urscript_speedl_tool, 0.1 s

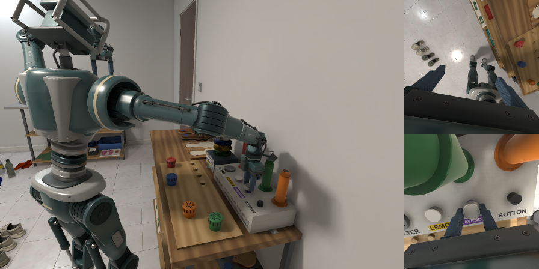R 221 473 752, 0 100 1, 29 1 -96, 35. L -524 80 1142, 0 100 0, 90 0 -44, 110. Base. Camera 583, 2 32 95, 100 -5 0

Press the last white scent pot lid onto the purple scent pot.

speedl(in_tool([0.000, 0.000, 0.000, 0.00, 0.00, 0.00]), a=5) # right
rq_move(201) # right
speedl(in_tool([0.000, 0.000, 0.000, 0.00, 0.00, 0.00]), a=5) # left
rq_move(0) # left
set_base([0.000, 0.000, 0.00])
